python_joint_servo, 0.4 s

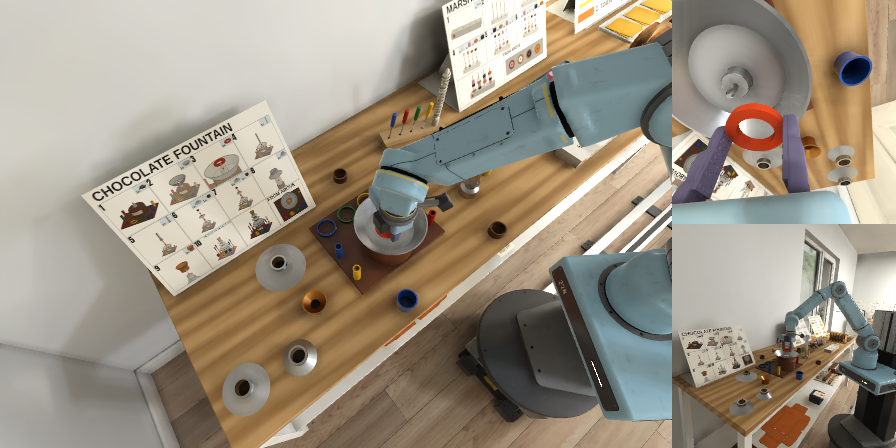R joints 18 34 4 98 -18 56 -50, 567 -136 933, 0 1 -100, -38 92 1, 51. Torso joints 489. Camera 659 190 1555, 4 -50 -87, -100 4 -7
arm.servo_j([0.316, 0.599, 0.076, 1.710, -0.311, 0.978, -0.870])
arm.gripper.move(0.051)
torso.move(0.489)

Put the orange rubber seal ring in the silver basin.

arm.servo_j([0.373, 0.610, 0.071, 1.735, -0.307, 0.934, -0.919])
arm.gripper.move(0.041)
